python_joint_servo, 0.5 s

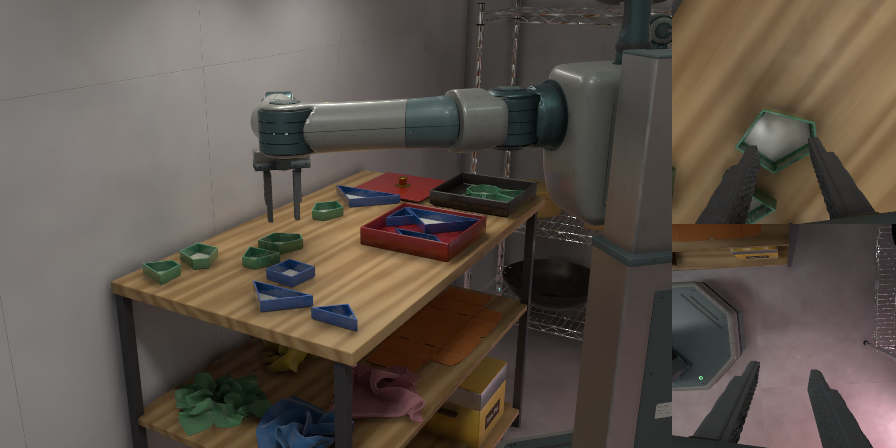R joints 126 65 -109 132 -70 90 32, 421 -318 228, 0 0 -100, 55 -84 0, 52. L joints 89 91 -92 103 -90 87 11, 431 630 82, 0 0 -100, -1 -100 0, 52. Torso joints 627. Base. Camera -1235 878 637, 92 -21 -33, -22 -97 -1
right.servo_j([2.193, 1.126, -1.909, 2.310, -1.228, 1.564, 0.558])
right.gripper.move(0.052)
left.servo_j([1.547, 1.592, -1.600, 1.802, -1.579, 1.520, 0.199])
left.gripper.move(0.052)
torso.move(0.627)
base.move(0.000, 0.000, 0.000)

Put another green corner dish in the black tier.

left.servo_j([1.544, 1.596, -1.598, 1.796, -1.584, 1.520, 0.190])
